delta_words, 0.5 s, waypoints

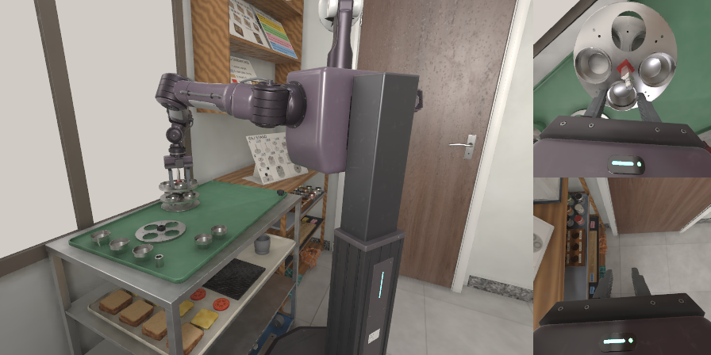R 430 293 1478, 21 87 45, 91 0 -42, 34. L -365 343 1115, 0 100 0, 91 0 41, 55. Base. Camera 464, 0 27 96, 100 -1 0

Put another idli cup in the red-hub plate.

R right 0 tipaway 0 L down 2 tipaway 0 open 15 B500500500
